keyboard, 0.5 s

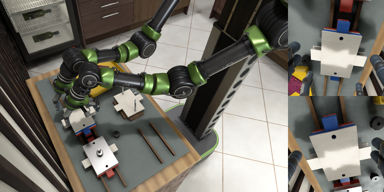R -274 822 570, 8 100 -5, 90 -5 44, 115, tips 0 -67 145, 12 65 147, -12 66 146. L -211 793 491, 0 100 9, -82 5 -58, 115, tips 0 66 145, 12 -65 147, -12 -65 147. Base. Camera 1783, 5 80 60, 100 -6 0

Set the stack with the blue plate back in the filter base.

R> f3 x1 L> a1 f24
